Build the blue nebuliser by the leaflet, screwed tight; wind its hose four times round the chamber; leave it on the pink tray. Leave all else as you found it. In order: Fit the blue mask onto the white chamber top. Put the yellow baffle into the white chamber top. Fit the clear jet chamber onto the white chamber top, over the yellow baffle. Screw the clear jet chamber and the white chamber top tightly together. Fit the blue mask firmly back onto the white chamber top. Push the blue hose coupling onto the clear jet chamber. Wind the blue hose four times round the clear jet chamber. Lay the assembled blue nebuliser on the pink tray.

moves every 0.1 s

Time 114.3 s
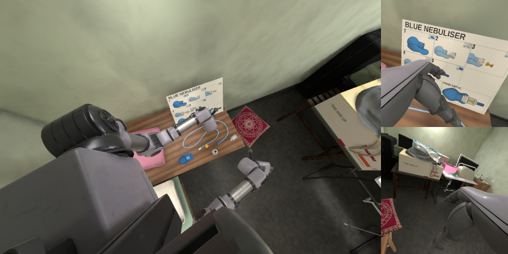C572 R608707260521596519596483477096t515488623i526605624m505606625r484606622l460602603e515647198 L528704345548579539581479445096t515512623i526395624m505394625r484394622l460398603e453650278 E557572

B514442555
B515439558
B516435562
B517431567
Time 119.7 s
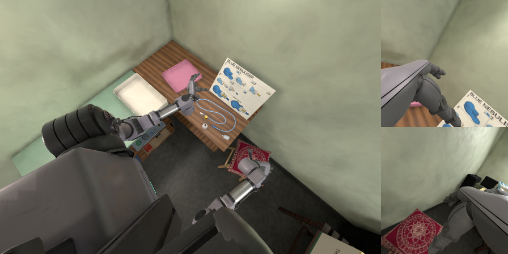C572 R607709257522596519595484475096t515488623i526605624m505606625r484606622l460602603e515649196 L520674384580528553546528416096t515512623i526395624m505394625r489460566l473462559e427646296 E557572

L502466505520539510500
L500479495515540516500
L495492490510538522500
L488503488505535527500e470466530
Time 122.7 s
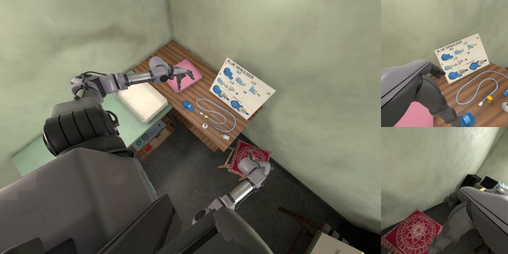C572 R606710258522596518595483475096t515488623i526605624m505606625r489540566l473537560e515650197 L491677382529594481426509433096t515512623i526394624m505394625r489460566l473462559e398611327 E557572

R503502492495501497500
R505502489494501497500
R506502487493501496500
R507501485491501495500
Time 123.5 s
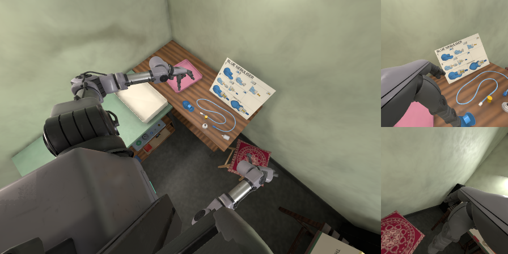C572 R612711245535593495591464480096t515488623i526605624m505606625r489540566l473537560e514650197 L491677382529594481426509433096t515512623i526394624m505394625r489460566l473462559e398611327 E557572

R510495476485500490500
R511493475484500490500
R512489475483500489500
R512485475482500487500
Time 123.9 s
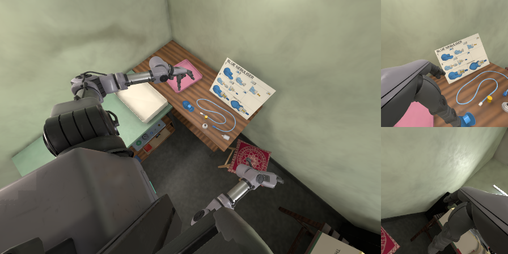C572 R617707234548584475585448489096t515488623i526605624m505606625r489540566l473537560e513650196 L491677382529594481426509433096t515512623i526394624m505394625r489460566l473462559e398611327 E557572

R511482475481500486500
R511479477480499486500
R511475480480499485500
R511471482479498484500
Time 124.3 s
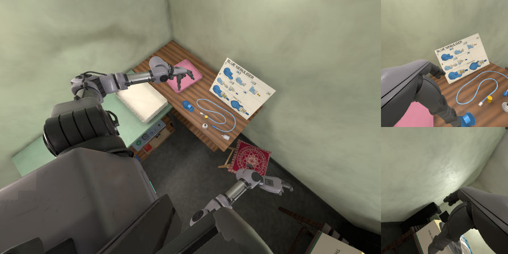C572 R622698224563563456573432507096t515488623i526605624m505606625r489540566l473537560e512650196 L491677382529594481426509433096t515512623i526394624m505394625r489460566l473462559e398611327 E557572

R509468486479497483500
R507465490478496482500
R505462496477495482500
R503461502477494482500
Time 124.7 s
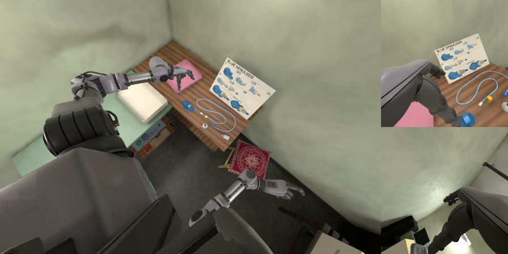C572 R626683219578531445554423533096t515488623i526605624m505606625r489540566l473537560e511650196 L491677382529594481426509433096t515512623i526394624m505394625r489460566l473462559e398611327 E557572

R501458506476493481500
R500452508474493479500
R500440509470496476500
R498431510468499472500
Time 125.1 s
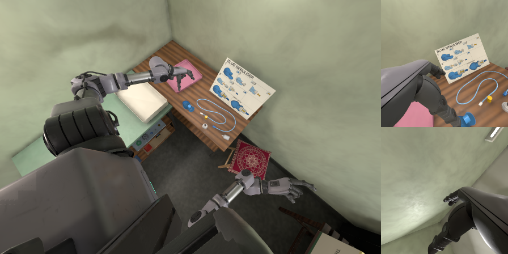C572 R626661222585488449529429565096t515488623i526605624m505606625r489540566l473537560e510651195 L491677382529594481426509433096t515512623i526394624m505394625r489460566l473462559e398611327 E557572

R493426513466501469500
R486430518466502469500
R479436523466502468500
R472442529466502466500
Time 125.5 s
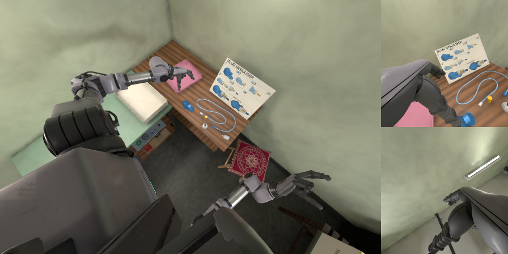C572 R620630230567433467506461592096t515488623i526605624m505606625r489540566l473537560e513651191 L491677382529594481426509433096t515512623i526394624m505394625r489460566l473462559e398611327 E557572

R467451532467503466500
R463457536467504464500
R460464538467506462500
R459470539468508459500
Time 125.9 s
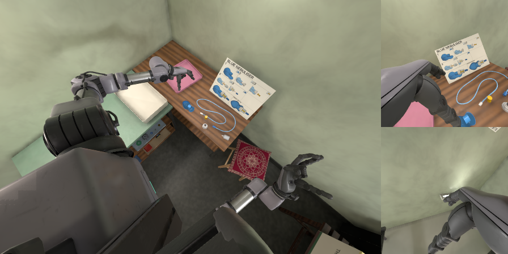C572 R604611247524403504504505600096t515488623i526605624m505606625r489540566l473537560e515652188 L491677382529594481426509433096t515512623i526394624m505394625r489460566l473462559e398611327 E557572

R459479538471510458500
R460488536472510457500
R461497535472510456500
R466506531474509457500 L500500500
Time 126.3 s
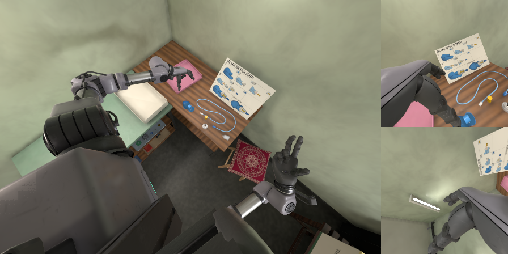C572 R585606263472414542529534589096t515488623i526605624m505606625r489540566l473537560e519652185 L491677382529594481426509433096t515512623i526394624m505394625r489460566l473462559e398611327 E557572

R471513529475509457500
R476520525476508457500
R482524521476507458500
R489528516477506459500
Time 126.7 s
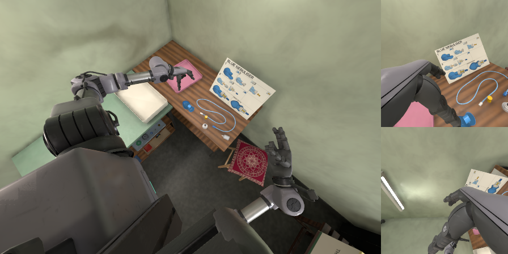C572 R574616275440460569560535572096t515488623i526605624m505606625r489540566l473537560e522651183 L491677382529594481426509433096t515512623i526394624m505394625r489460566l473462559e398611327 E557572

R496530512478506461500
R501531508478505462500
R506530504479505465500
R511528500480504467500
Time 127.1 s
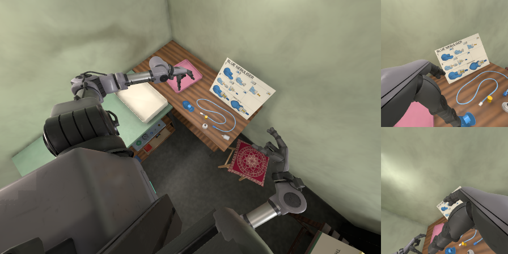C572 R574630279440516578580517558096t515488623i526605624m505606625r489540566l473537560e525651181 L491677382529594481426509433096t515512623i526394624m505394625r489460566l473462559e398611327 E557572

R514527497481504470500
R517524494482503472500
R519521492482503473500
R520518491483503475500
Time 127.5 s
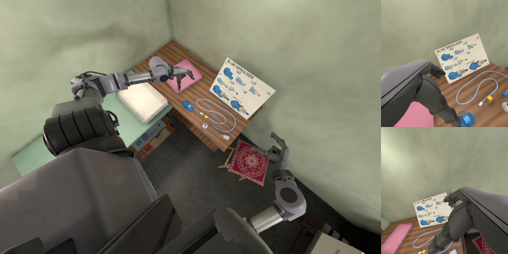C572 R581642277459557571585497552096t515488623i526605624m505606625r489540566l473537560e527650179 L491677382529594481426509433096t515512623i526394624m505394625r489460566l473462559e398611327 E557572

R520515489484503478500
R520514488485503480500
R519510488486503482500
R517508489488502485500
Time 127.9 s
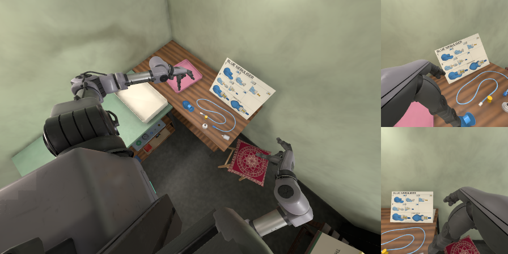C572 R590649272481580557584483551096t515488623i526605624m505606625r489540566l473537560e529650178 L491677382529594481426509433096t515512623i526394624m505394625r489460566l473462559e398611327 E557572

R516506489489502487500
R514505490491502489500
R512503491492502490500
R509502493494501492500
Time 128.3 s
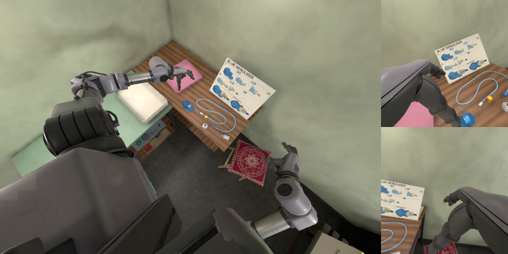C572 R597651267496589546582476551096t515488623i526605624m505606625r489540566l473537560e530649177 L491677383529594481426509433096t515512623i526394624m505394625r489460566l473462559e398611327 E557572

R507501495495501494500
R505501497
hold
R501500499499500499500
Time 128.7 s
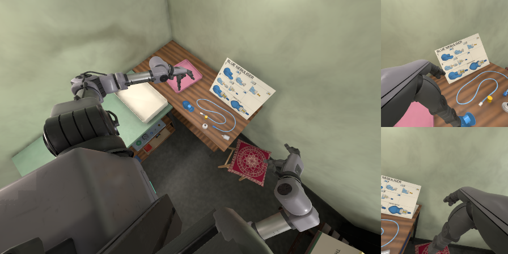C572 R599652265501591542582474552096t515488623i526605624m505606625r489540566l473537560e530649177 L491677382529594481426509433096t515512623i526394624m505394625r489460566l473462559e398611327 E557572

hold
R499500500500500500500
hold
R500502500 L500502500
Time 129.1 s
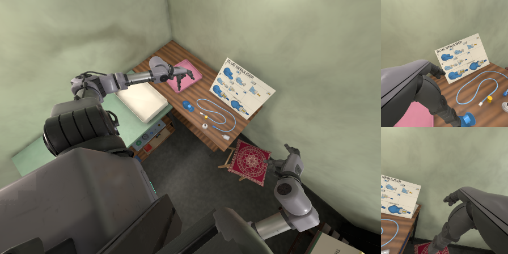C572 R599652265502591542581474552096t515488623i526605624m505606625r489540566l473537560e530649177 L491677382529594481426509433096t515512623i526394624m505394625r489460566l473462559e398611327 E557572

R500506500e500505500 L500506500e500506500
R500511500e500512500 L500511500e500511501
R500517500e500518500 L500517500e500516501
R500522500e500521500 L500522500e501522500
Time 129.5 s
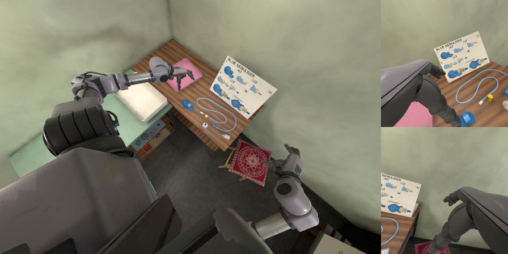C572 R605654267502591542581474553096t515488623i526605624m505606625r489540566l473537560e537651178 L497680383529594481427509432096t515512623i526394624m505394625r489460566l473462559e404613326 E557572

R500527500e498523499 L500527500e502528498
R500527500e498523499 L500527500e502527498
R500525500e499523499 L500525500e501525499
R500523500e500523500 L500523500e500523500
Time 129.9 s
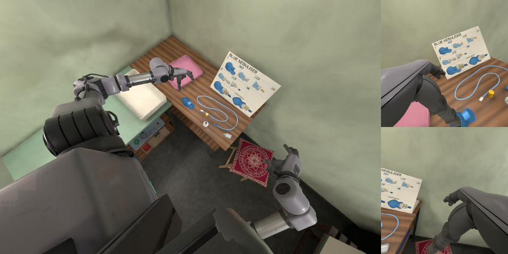C572 R600651266502591542581474553096t515488623i526605624m505606625r489540566l473537560e532646177 L492676383529594481427509432096t515512623i526394624m505394625r489460566l473462559e400609325 E557572

R500522500e500522500 L500522500e500522500
R500522500e499522500 L500523500e500522500
R500521500e500522500 L500521500e500521501
R500522500e500522500 L500522500e500521501
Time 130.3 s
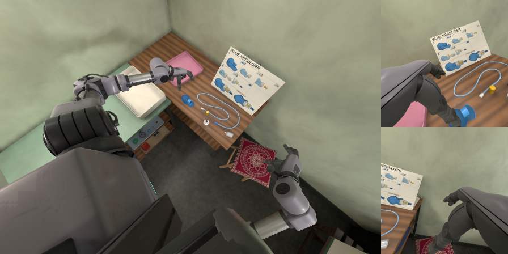C572 R601652266501591542581474553096t515488623i526605624m505606625r489540566l473537560e533647177 L492677382529594481427509432096t515512623i526394624m505394625r489460566l473462559e400611324 E557572

R500521500e500522500 L500522500e500521500
R500522500e500522500 L500523500e500523500
R500522500e500522500 L500522500e500521500
R500522500e500522500 L500521500e500521501
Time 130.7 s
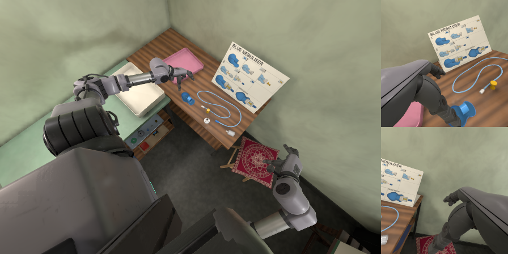C572 R601649262502591542581474552096t515488623i526605624m505606625r489540566l473537560e532644174 L494674379529594481426509433096t515512623i526394624m505394625r489460566l473462559e401608322 E557572

R500522500e500522500 L500522500e500522500
R500521500e500522500 L500522500e500521500
R500521500e500522500 L500522500e500521500
R500522500e500522500 L500522500e500522500
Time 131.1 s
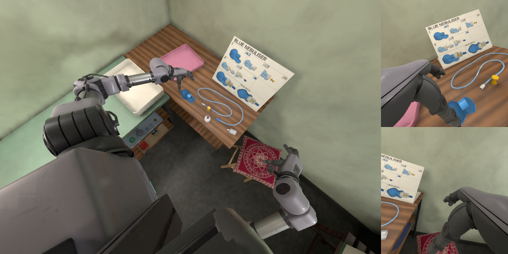C572 R604649263502591542581474552096t515488623i526605624m505606625r489540566l473537560e534644174 L496674380529594481426509433096t515512623i526394624m505394625r489460566l473462559e403608323 E557572

R500520500e500521500 L500520500e499519501
R500516500e502521501 L500516500e498515503
R500510500e503515501 L500510500e497509504
hold
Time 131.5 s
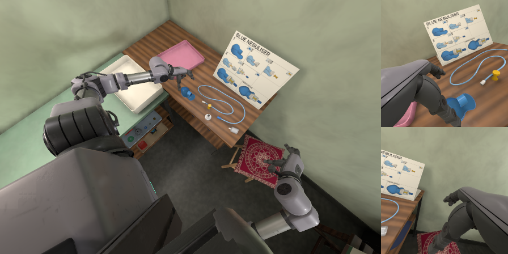C572 R602650265502591542581474552096t515488623i526605624m505606625r489540566l473537560e534648176 L495675382529594481426509433096t515512623i526394624m505394625r489460566l473462559e401609326 E557572

hold
hold
hold
R500501500
E497521
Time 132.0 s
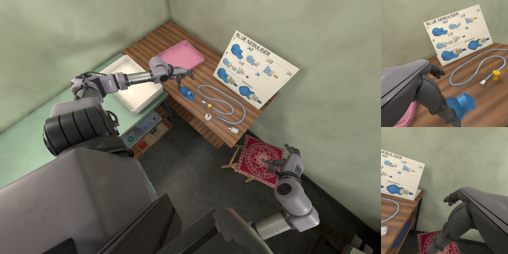C572 R602650265502591542581474552096t515488623i526605624m505606625r489540566l473537560e534648176 L495675382529594481426509433096t515512623i526394624m505394625r489460566l473462559e401609326 E557572

E480503
E453475
E428446
E422428
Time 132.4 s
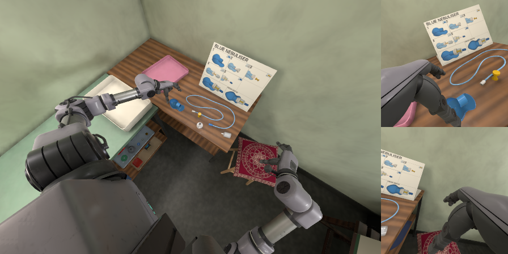C568 R595651280496591542573474564096t515488623i526605624m505606625r489540566l473537560e541648182 L472676380531594485437509423096t515512623i526394624m505394625r489460566l473462559e387610311 E547565

E439440
hold
hold
hold
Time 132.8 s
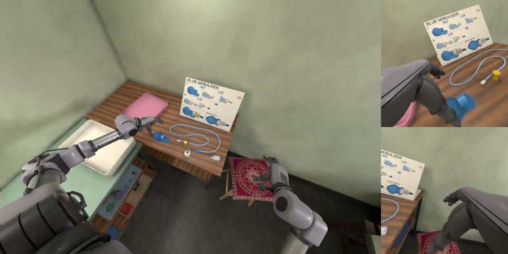C556 R585654295487591540558474577096t515488623i526605624m505606625r489540566l473537560e551652188 L443680367534594492455509411096t515512623i526394624m505394625r489460566l473462559e375614282 E537556

hold
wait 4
R498499501501500502500
R495497503503501505500
R491495505506502509500
